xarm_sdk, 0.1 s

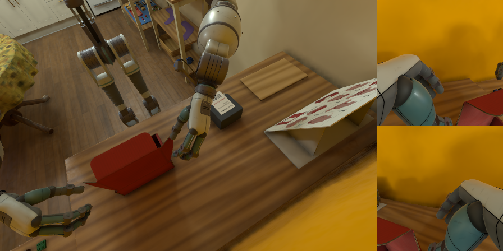R 713 -244 210, -1 71 -70, 97 17 16, 52, tips 21 22 153, 30 94 155, 5 94 155. L 712 70 213, -4 -71 -70, -96 22 -17, 51, tips 22 -23 153, 30 -93 155, 6 -94 155. Base. Camera 952 35 688, -49 18 -85, 50 86 -11
right.set_servo_cartesian([712.9, -243.7, 209.9, 167.4, -44.0, 108.7])
right.set_gripper_position(368)
right.move_thumb(21.4, 22.0, 153.1)
right.move_index(29.8, 93.7, 154.5)
right.move_middle(5.4, 94.2, 154.7)
left.set_servo_cartesian([712.0, 69.6, 213.0, -166.6, -43.8, -112.0])
left.set_gripper_position(363)
left.move_thumb(21.7, -22.5, 152.9)
left.move_index(29.8, -93.5, 154.7)
left.move_middle(6.1, -94.0, 154.7)
base.move(0.0, 0.0, 0.0)

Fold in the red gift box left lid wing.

right.set_servo_cartesian([712.9, -235.1, 195.9, 164.9, -43.7, 119.7])
right.move_thumb(21.5, 21.2, 153.2)
right.move_index(29.7, 93.8, 154.8)
right.move_middle(5.7, 94.9, 154.4)
left.set_servo_cartesian([712.1, 60.9, 199.9, -164.5, -43.7, -123.1])
left.set_gripper_position(367)
left.move_thumb(21.4, -23.1, 153.5)
left.move_index(29.8, -93.8, 154.7)
left.move_middle(6.1, -94.3, 154.6)
